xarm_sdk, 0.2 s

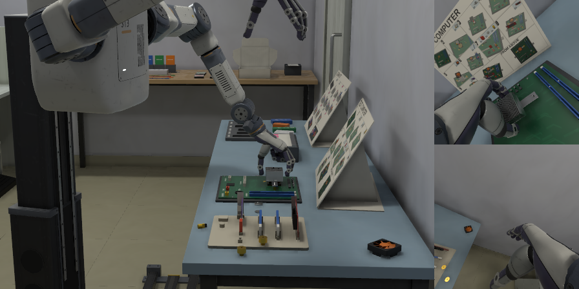R 451 17 1336, 0 0 -100, 100 0 0, 96, tips 15 -12 123, 21 106 124, 4 106 125, -13 107 122, -28 104 102. L 327 647 855, -1 2 -100, -97 -22 1, 67, tips 15 -6 125, 23 -88 126, 7 -87 125, -10 -41 65, -22 -40 58. Base. Camera 749 -1410 1431, -28 93 -23, 96 29 0
right.set_servo_cartesian([451.0, 17.3, 1336.0, -180.0, 0.0, 90.0])
right.set_gripper_position(850)
right.move_thumb(14.9, -12.0, 123.1)
right.move_index(21.1, 105.6, 124.2)
right.move_middle(3.9, 106.3, 125.3)
right.move_ring(-12.6, 106.7, 121.6)
right.move_little(-28.1, 104.4, 102.2)
left.set_servo_cartesian([326.9, 646.6, 854.6, 179.5, 1.5, -77.1])
left.set_gripper_position(590)
left.move_thumb(15.3, -5.9, 124.7)
left.move_index(23.4, -87.8, 125.6)
left.move_middle(6.6, -87.4, 125.4)
left.move_ring(-10.2, -41.0, 65.2)
left.move_little(-21.6, -39.9, 58.4)
base.move(0.0, 0.0, 0.0)

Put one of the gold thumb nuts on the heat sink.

right.set_servo_cartesian([450.9, 17.2, 1335.8, -180.0, 0.0, 90.0])
left.set_servo_cartesian([326.9, 646.6, 870.6, 179.5, 1.5, -77.1])
left.set_gripper_position(577)
left.move_thumb(15.4, -6.0, 124.7)
left.move_index(23.4, -87.6, 125.6)
left.move_middle(6.6, -85.3, 125.4)
left.move_ring(-10.2, -40.0, 65.7)
left.move_little(-21.6, -38.9, 59.4)
base.move(0.0, -0.1, 0.0)
